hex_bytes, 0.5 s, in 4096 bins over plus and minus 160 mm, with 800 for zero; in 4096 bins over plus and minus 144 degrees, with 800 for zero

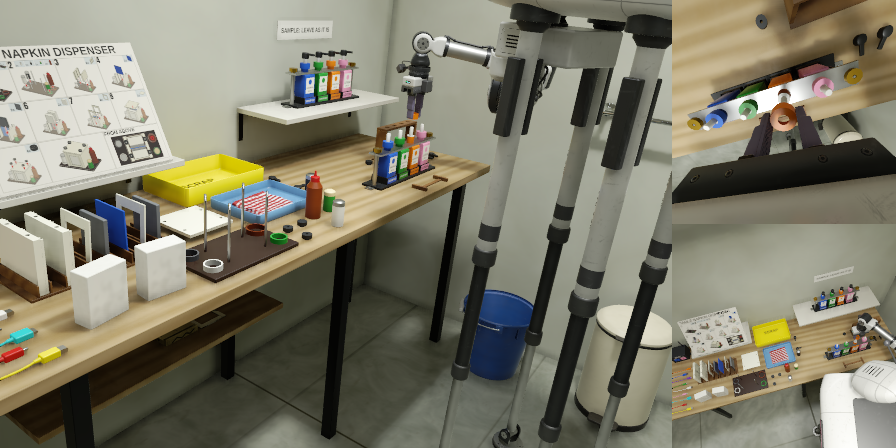R 282 376 1923, 0 100 0, 65 -1 76, 32. Base. Camera 581, 3 38 93, 100 -8 0

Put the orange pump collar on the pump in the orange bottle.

8008019DE8097FF800FFF800800800
